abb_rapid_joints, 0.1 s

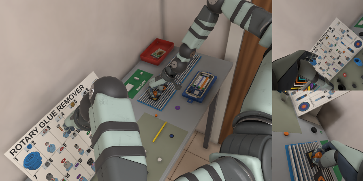R joints 103 27 23 99 -5 20 -56, 527 -158 22, 5 5 -100, 88 47 6, 0, tips 10 34 103, 20 47 105, 5 40 103, -8 36 47. L joints 147 62 56 121 72 0 -34, 467 294 331, 0 0 -100, -100 0 0, 81, tips 13 10 103, 18 -89 104, 3 -89 105, -11 -90 102. Torso joints 826. Base. Camera 90 513 879, 45 -54 -71, -83 -54 -11
T_ROB_R: MoveAbsJ [103.4,27.1,22.7,98.7,-5.3,19.5,-55.9], vmax, fine, tool0;
T_ROB_R: g_MoveTo 0.0;
T_ROB_R: Set_thumb [9.8,33.9,103.3];
T_ROB_R: Set_index [19.6,46.6,105.2];
T_ROB_R: Set_middle [4.7,39.9,103.0];
T_ROB_R: Set_ring [-8.4,36.0,46.8];
T_ROB_L: MoveAbsJ [147.4,62.1,56.5,120.5,72.1,-0.4,-34.3], vmax, fine, tool0;
T_ROB_L: g_MoveTo 80.6;
T_ROB_L: Set_thumb [12.6,10.3,103.3];
T_ROB_L: Set_index [17.7,-89.0,104.3];
T_ROB_L: Set_middle [3.4,-89.5,105.3];
T_ROB_L: Set_ring [-10.6,-90.1,102.1];
Set_torso [825.7];
Set_base [0.0,0.0,0.0];

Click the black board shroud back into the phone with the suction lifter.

T_ROB_R: MoveAbsJ [103.8,27.0,22.7,99.0,-4.8,19.3,-55.5], vmax, fine, tool0;
T_ROB_R: Set_thumb [9.8,32.9,103.3];
T_ROB_R: Set_index [19.6,45.6,105.2];
T_ROB_R: Set_middle [4.6,38.6,102.4];
T_ROB_R: Set_ring [-8.3,36.0,46.7];
T_ROB_L: MoveAbsJ [147.4,62.1,56.5,120.5,72.2,-0.5,-34.3], vmax, fine, tool0;
Set_base [0.1,0.1,0.0];
